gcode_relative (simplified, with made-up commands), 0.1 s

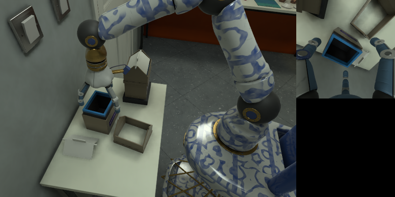R 553 56 150, 0 0 -100, -9 100 0, 134, tips 0 -75 147, 65 37 147, -65 38 147. Camera 290 451 656, 16 -66 -74, -95 -30 6

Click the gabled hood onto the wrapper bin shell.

G91 G1 X-20.6 Y5.4 Z1.5 A-0.1 B0.3 C2.7 S133.9
